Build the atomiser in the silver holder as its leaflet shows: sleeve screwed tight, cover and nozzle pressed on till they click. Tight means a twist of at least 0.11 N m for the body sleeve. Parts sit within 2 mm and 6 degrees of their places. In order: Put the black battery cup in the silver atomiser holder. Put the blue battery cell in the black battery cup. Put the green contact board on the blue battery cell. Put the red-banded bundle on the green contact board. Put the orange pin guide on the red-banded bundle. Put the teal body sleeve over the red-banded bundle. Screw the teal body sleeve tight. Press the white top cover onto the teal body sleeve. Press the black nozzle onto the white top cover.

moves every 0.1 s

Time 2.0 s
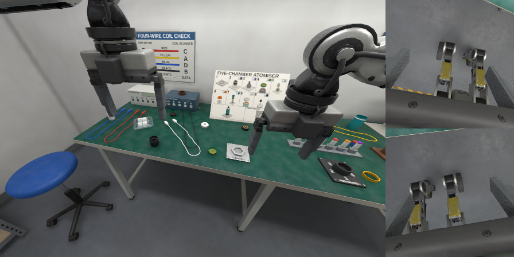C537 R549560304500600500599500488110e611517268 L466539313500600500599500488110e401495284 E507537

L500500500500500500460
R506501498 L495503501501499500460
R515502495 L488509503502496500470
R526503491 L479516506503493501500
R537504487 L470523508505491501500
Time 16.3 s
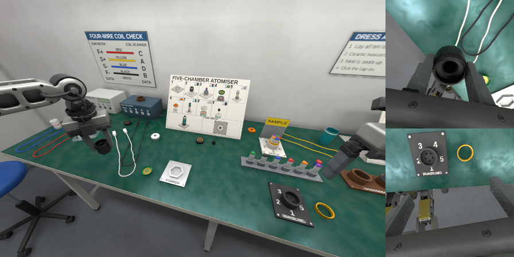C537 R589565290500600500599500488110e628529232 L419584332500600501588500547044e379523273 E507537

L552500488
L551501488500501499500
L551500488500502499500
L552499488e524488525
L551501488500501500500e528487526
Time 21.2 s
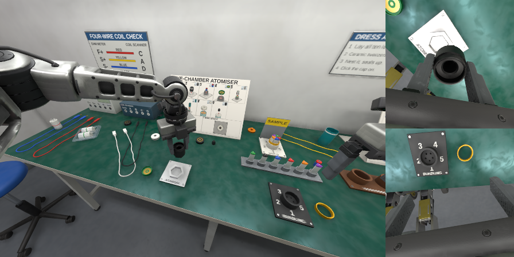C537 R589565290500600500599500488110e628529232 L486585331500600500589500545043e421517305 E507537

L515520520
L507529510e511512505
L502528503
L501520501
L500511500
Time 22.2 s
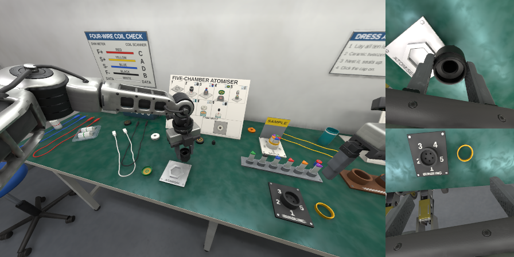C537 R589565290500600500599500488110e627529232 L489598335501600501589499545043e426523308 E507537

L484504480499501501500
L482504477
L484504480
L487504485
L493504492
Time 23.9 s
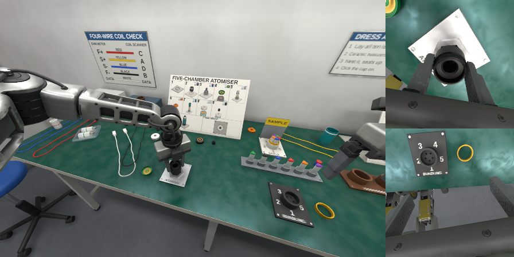C537 R589565290500600500599500488110e628529232 L482603325500600500590500544043e417524305 E507537

L499506500500499500500
L500500500500500500500
L499500500
hold
hold
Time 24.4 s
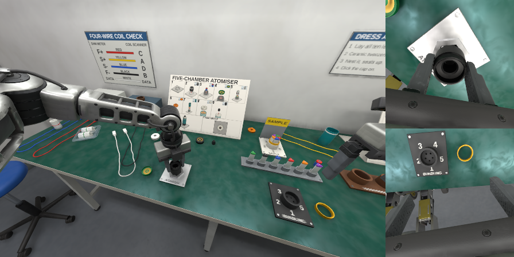C537 R589565290500600500599500488110e628529232 L482603325500600500590500544043e417524305 E507537

hold
hold
L499492500500499500500
L499482500
L500471501
L499464499
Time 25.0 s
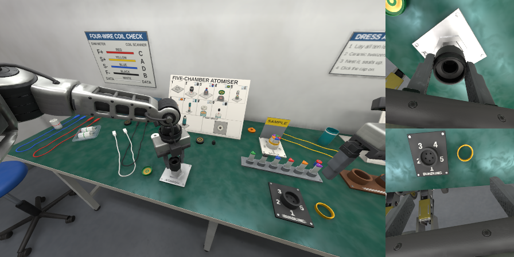C537 R589565290500600500599500488110e628529232 L482596326500600500589499545043e415521304 E507537

L492466497
L484474494
L475490491499499501500
L471505490
L479520493e484506492
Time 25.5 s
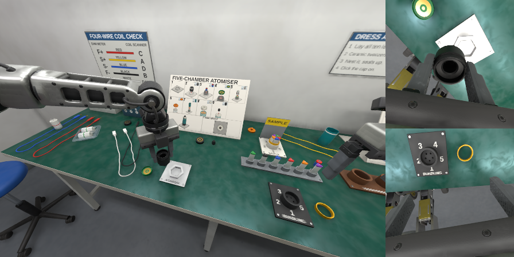C537 R589565290500600500599500488110e628529232 L471586322500600500589500545043e405517298 E507537

L490529496
L497527499
L499520500
L500510500
hold
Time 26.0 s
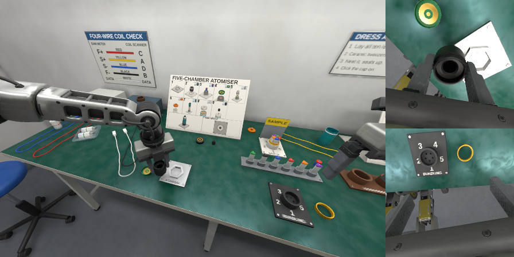C537 R589565290500600500599500488110e628529232 L469598321499600500589501545043e404522298 E507537

hold
L507501503
L515503506
L522504508
L525504509501501499500
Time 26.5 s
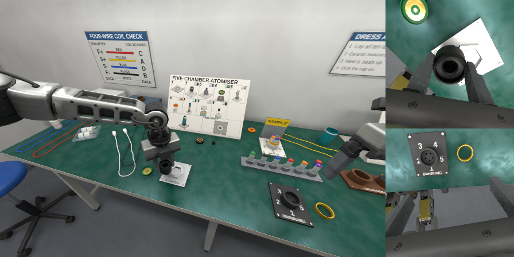C537 R589565290500600500599500488110e628529232 L475599323499600499589501545043e410522302 E507537

L522503508
L516503506
L508504503
L503504501
L500504500
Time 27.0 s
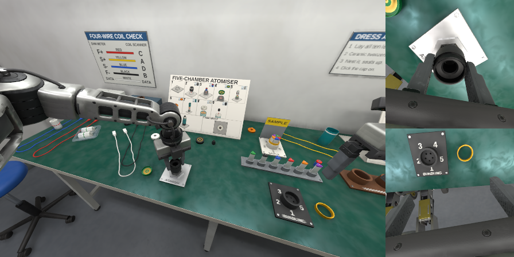C537 R589565290500600500599500488110e628529232 L482601326500600500589500545043e416524305 E507537

L499504500
hold
hold
hold
L500501500
L501503499
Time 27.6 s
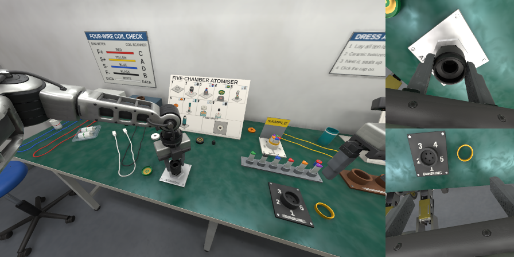C537 R589565290500600500599500488110e628529232 L482602326500600500589500545043e416525305 E507537

L501504499
L500504500
L500505501
L500500500
hold
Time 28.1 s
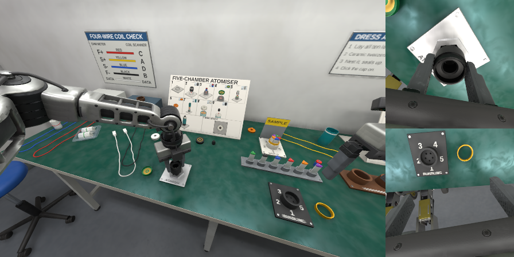C537 R589565290500600500599500488110e628529232 L482603325500600500590500545043e416525305 E507537

hold
L500500501
hold
hold
L500499501
L500492501
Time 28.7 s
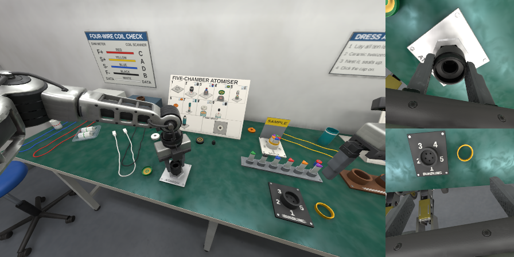C537 R589565290500600500599500488110e628529232 L482602326500600500589500545043e416525305 E507537

L500482500
L500470499
L501463502
L507466508
L513475516
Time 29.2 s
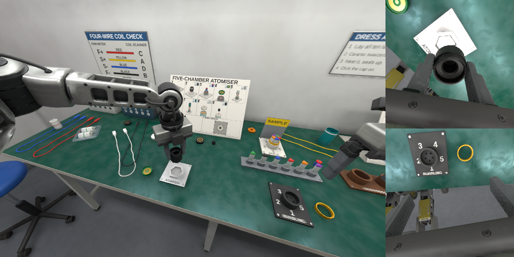C537 R589565290500600500599500488110e628529232 L484586328500600500589500545043e416519304 E507537

L518490524500500501500
L520505526
L515521519
L507530510e511513505
L502528504e505512503
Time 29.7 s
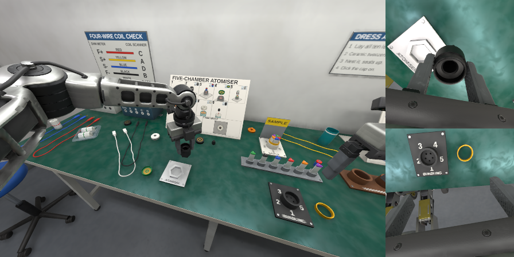C537 R589565290500600500599500488110e628529232 L491594338499600500589501545043e427522308 E507537

L500520501e502510502
L500511500e499504500
hold
hold
hold
L494501493
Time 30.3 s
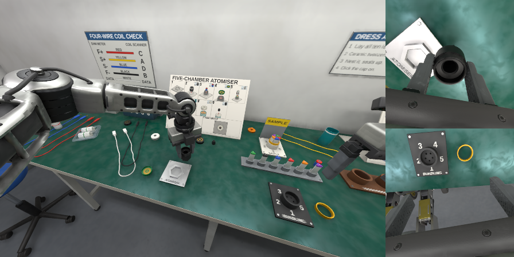C537 R589565290500600500599500488110e628529232 L491598338500600500589500545043e428524309 E507537

L488503486
L484504480
L482504477499500500500
L484504479
L488503485
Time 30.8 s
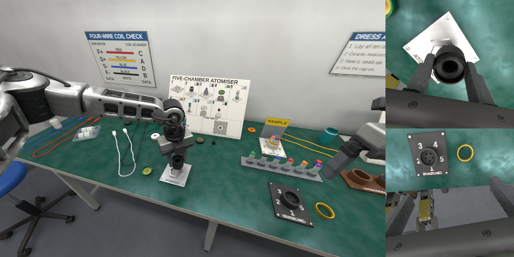C537 R589565290500600500599500488110e628529232 L483600328500600500589500545043e418524306 E507537

L494504492
L498505497
L500505500
L500503500
L500502500
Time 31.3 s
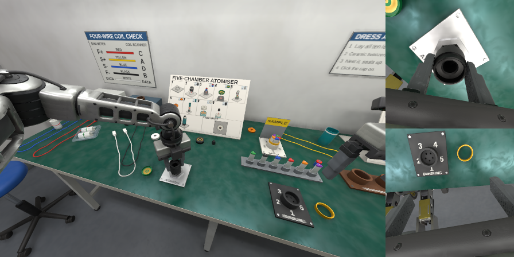C537 R589565290500600500599500488110e628529232 L482602325500600500589500545043e416525305 E507537

hold
hold
hold
L500501500
L500502500
L500504500
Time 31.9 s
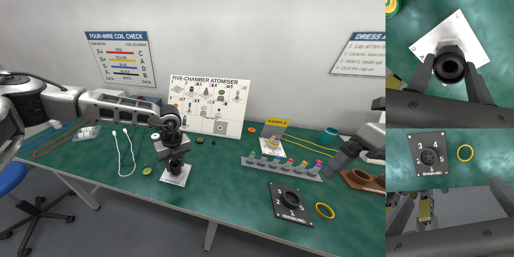C537 R589565290500600500599500488110e628529232 L482603325500600500589500545043e416525305 E507537

L500504500
L499505500
L499506500500500500500
L499500500
hold
hold
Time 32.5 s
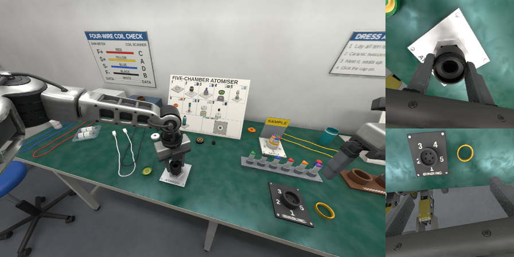C537 R589565290500600500599500488110e628529232 L482603325500600500590500544043e416525305 E507537

hold
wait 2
L499500500500501500500
L499500500500504500500
L500499500500507501500
L500499500500508501500
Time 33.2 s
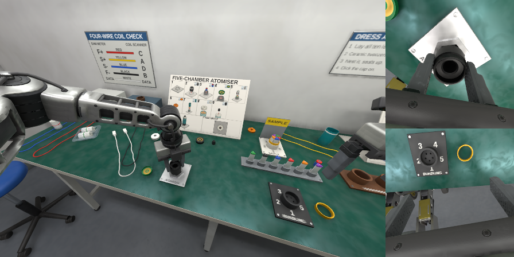C537 R589565290500600500599500488110e628529232 L482603325500600500593500538043e416526305 E507537

L500500500500508500500
L500501500
L500503500
L500505500
L500506500
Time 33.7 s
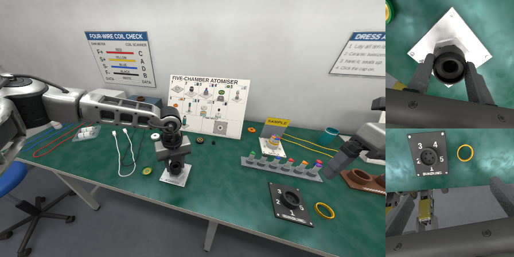C537 R589565290500600500599500488110e628529232 L482604325500600500595500533043e416526305 E507537

L499506500
L500505500
hold
L500500500
hold
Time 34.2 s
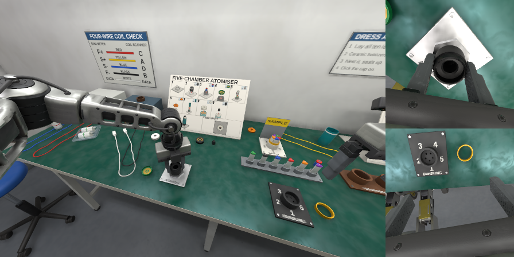C537 R589565290500600500599500488110e628529232 L482605325500600500595500533043e417527305 E507537

hold
hold
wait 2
R506504507500503500460 L500500500500501500514
R513508515500506500460 L500499500
R521513524500510500460 L500492500
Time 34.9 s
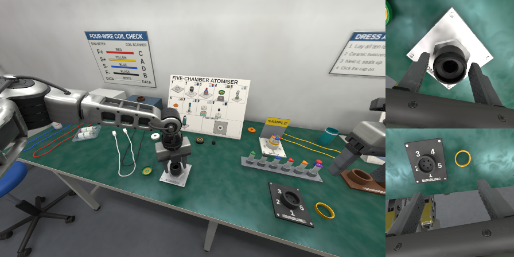C537 R593567294500600500598500482068e628529233 L482604325500600500595500532057e417527305 E507537

R527516530500513500465 L500481500
R530519533500515500500 L500469500
R531519535501515499500 L498461500
R532519536501515499500 L485465496
R532519536500515500500 L471473492
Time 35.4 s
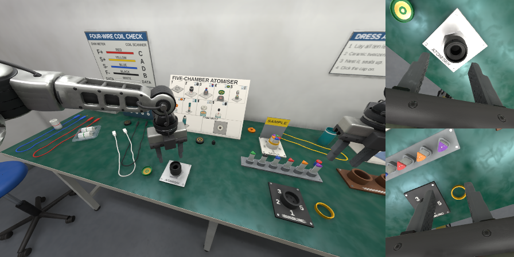C537 R609577313499600499589500455042e626530242 L477587324500600500595500532057e412520302 E507537

R532520536500516500500 L462478489
R532520536501516499500 L458480488
R531520535501515499500e487501530 L457481488e464495471
R529522533501513499500 L457481488
R521528524501510499500 L458481488499500500500
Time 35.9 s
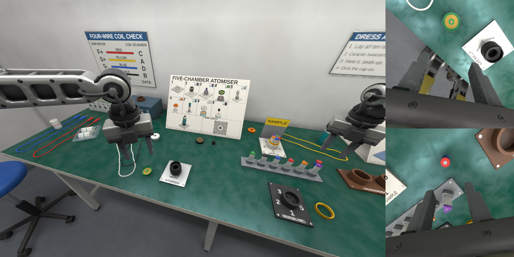C537 R626589331500600499574500433042e619532259 L454576318500600501595500532057e391517287 E507537

R511535513501506499500 L458481489
R505531506 L457480489
R501522502 L457481488
R500512501 L459482489
L463483490
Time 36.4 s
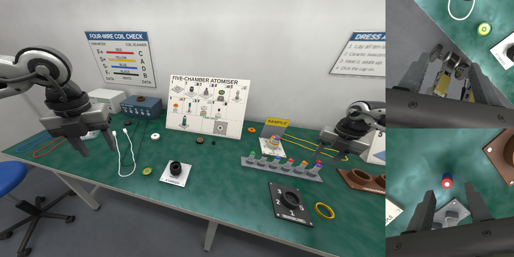C537 R628602334500600500572500430042e617538263 L431566311500600500595500532057e377522268 E507537

R500500500 L471487492
L480492495
L490496498
hold
hold
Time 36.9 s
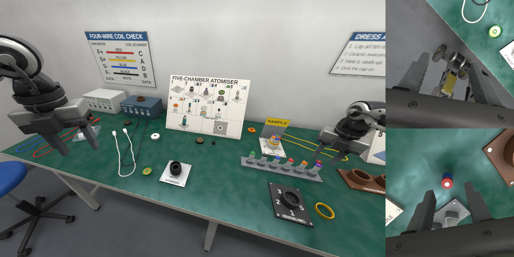C537 R628602334500600500572500430042e617538263 L424563309500600500595500532057e373525261 E507537

R501504503
R502509505
R501513504
R501512502
R501507500
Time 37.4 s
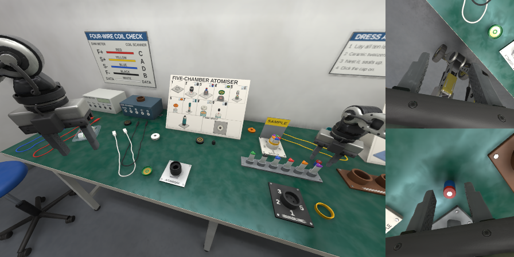C537 R629607335500600500572500430042e615540265 L424563309500600500595500532057e374525261 E507537

hold
hold
R500500500500500500460
R500500500500500501460
R500500500500500501472
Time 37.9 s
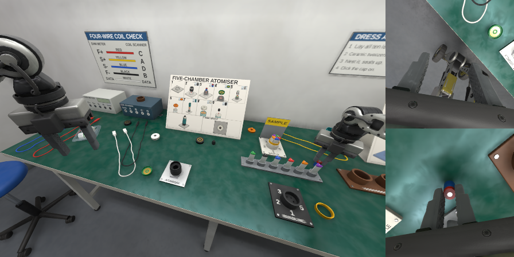C537 R629607335499600500572501430016e615540265 L424563309500600500595500532057e374525261 E507537

hold
hold
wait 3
R500490501
R500479501
R500466500
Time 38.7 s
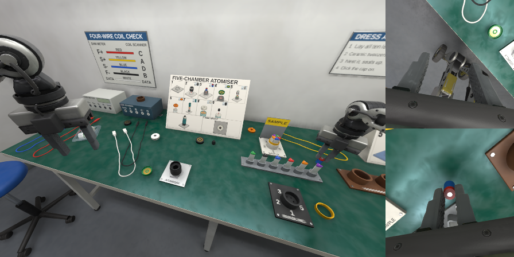C537 R628601335500600500572500430016e615538265 L424563309500600500595500532057e374525261 E507537

R499456499
R498452499
R495455498
R486464493
R476475488
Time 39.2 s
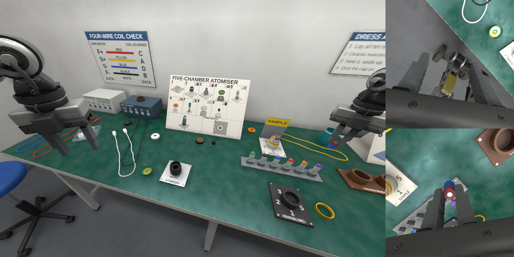C537 R624578333500600500572501430016e617530262 L424563309500600500595500532057e374525261 E507537

R466487483
R459495479499500500500
R455499478e507498486
R453500478e505497489
R452501477
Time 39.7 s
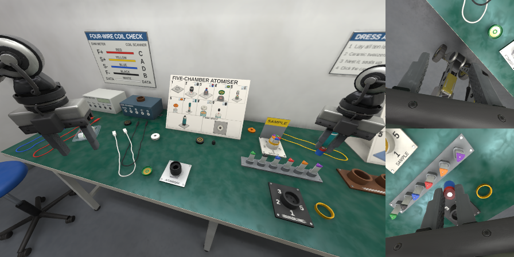C537 R601575322501600500572500430016e622528254 L424563309500600500595500532057e374525261 E507537

R453500477
R453500477
R453501477
R452501477
R453501478
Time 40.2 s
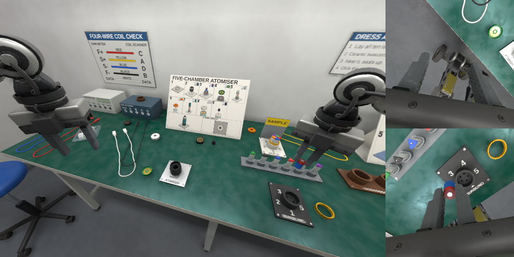C537 R577575310501600500572500430016e622528254 L424563309500600500595500532057e374525261 E507537

R459506481e494498512
R468512485e495498510
R482516491
R494518497
R500512500
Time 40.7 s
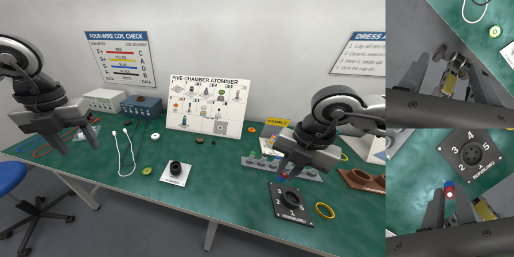C537 R564582303500600499572500430016e619529258 L424562309500600500595500532057e374525261 E507537

hold
hold
hold
B500500503
B500500511
B500500523
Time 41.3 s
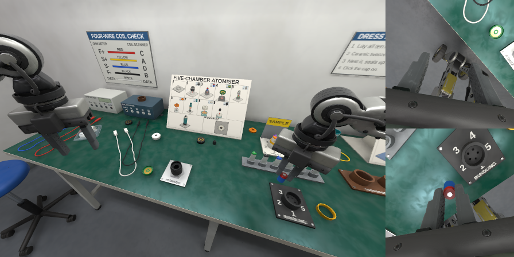C537 R564583303500600500572500430016e620529258 L424562309500600500595500532057e373525261 E507537

R499500500 L499500500 B500500535
B500500546
R499500501 B500500555
L499500499 B500500563
B500500569
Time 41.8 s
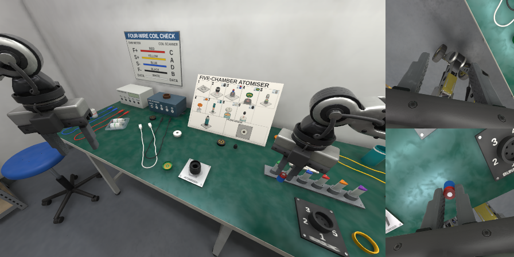C537 R563583304500600500572500430016e619529258 L424562309500600500595500532057e373525261 E507537

R499500500 B500500574
B500500576
B500500576
B500500573
B500500570
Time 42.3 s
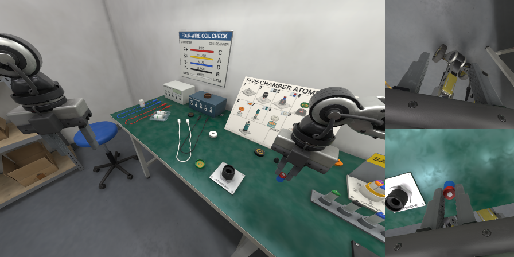C537 R563583304500600499572500430016e618529262 L424562309500600500595500532057e372525257 E507537

B500500564
B500500556
B500500547
R501500499 B500500537
L501500501 B500500526
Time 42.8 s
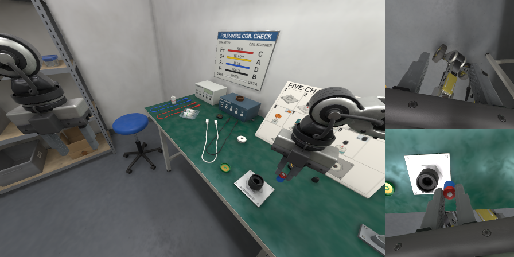C537 R563583303500600500572500430016e619529258 L424562309500600500595500532057e374525261 E507537

R501500500 B500500514
R501500500 L501500501
hold
hold
hold
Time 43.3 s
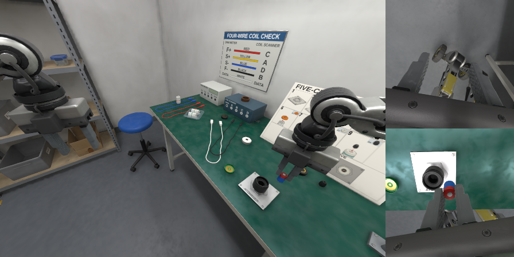C537 R564583303500600500572500430016e620529258 L424562309500600500595500532057e374525261 E507537

R495505504
R490511508
R485516511
R484518512
R488517509
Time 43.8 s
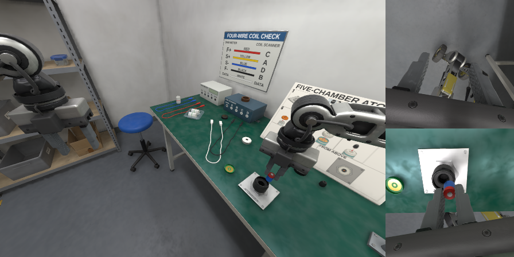C537 R559588307500600499572500430016e616531265 L424562309500600500595500532057e374525261 E507537

R494514504
R498510502501500500500
R499507500
R500504500
R500503500
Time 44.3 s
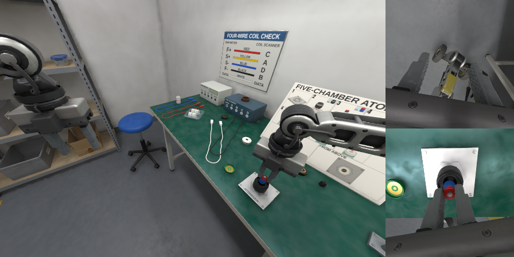C537 R556594309500600500572500430016e614533267 L424562309500600500595500532057e374525261 E507537

hold
hold
hold
R500501500
R501503500
R501505499
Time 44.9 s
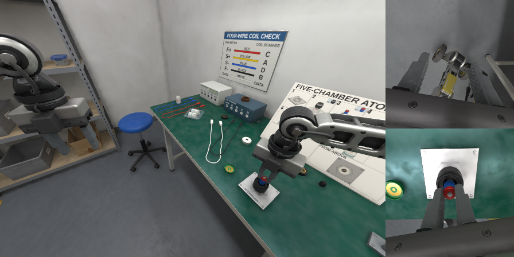C537 R556595309500600500572500430016e614534267 L424562309500600500595500532057e374525261 E507537

R500506499
R500505500
R500505500
R500505500
R500505500
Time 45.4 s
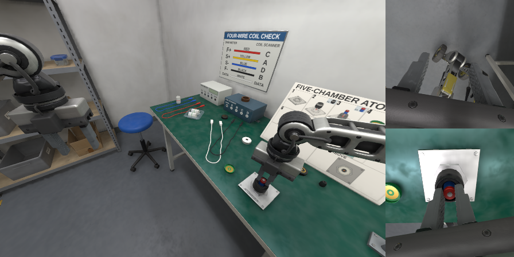C537 R556598309500600500572500430016e614535267 L424562309500600500595500532057e374525261 E507537

R500504500
hold
hold
hold
R500500500500500500510
hold
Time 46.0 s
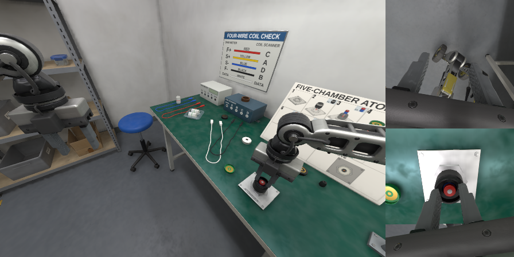C537 R556599309500600500572500430026e614536267 L424562309500600500595500532057e374525261 E507537

hold
hold
R500495500
R500487500
R498480502500500500539
